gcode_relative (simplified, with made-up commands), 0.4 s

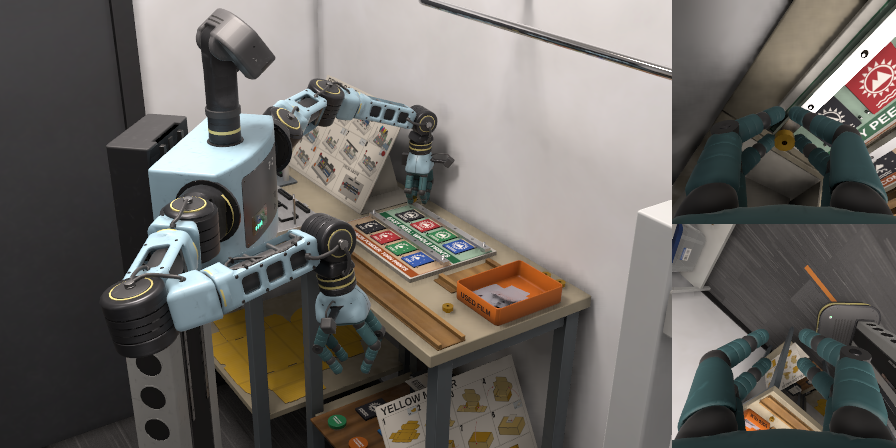R 364 -298 191, 17 0 -98, -98 0 -17, 30, tips 19 -23 131, 19 23 131, -19 23 131, -19 -23 131. L 316 704 30, 0 0 -100, -11 -99 0, 3, tips 18 12 128, 19 -7 127, -19 -16 130, -19 18 131. Base. Camera 636 -1456 1018, -22 87 -44, 97 24 -2

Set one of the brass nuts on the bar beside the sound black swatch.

T1 G91 G1 X0.0 Y0.0 Z0.0 A0.0 B0.0 C0.0 S30.4
T2 G91 G1 X-1.1 Y-5.6 Z-0.1 A0.0 B0.1 C-16.9 S0.3
T2 M100 (thumb) 0.0 -7.5 -3.1
T2 M100 (index) 0.0 8.8 -4.9
T2 M100 (middle) 0.0 9.2 -5.3
T2 M100 (ring) 0.0 -11.1 -5.2
